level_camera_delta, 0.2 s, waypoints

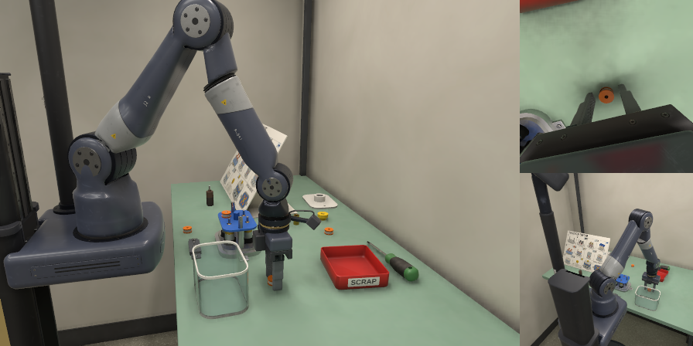R 31 443 725, 0 100 0, 23 0 -97, 46. Base. Camera 1276, 0 27 96, 100 0 0

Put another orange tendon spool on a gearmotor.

R499500500500500500462 B500500500
